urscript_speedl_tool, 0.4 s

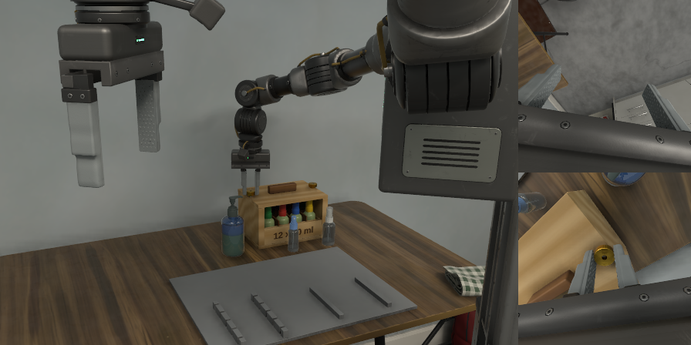R -23 536 1566, 0 100 0, -100 0 0, 25. L -129 140 513, 0 100 0, -23 0 -97, 110. Base. Camera 1441, 0 29 96, 100 0 0

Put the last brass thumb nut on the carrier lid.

speedl(in_tool([-0.004, -0.001, -0.002, 0.00, -0.02, 0.34]), a=5) # right
rq_move(209) # right
speedl(in_tool([0.000, 0.000, 0.000, 0.00, 0.00, 0.00]), a=5) # left
rq_move(0) # left
set_base([0.000, 0.000, 0.000])
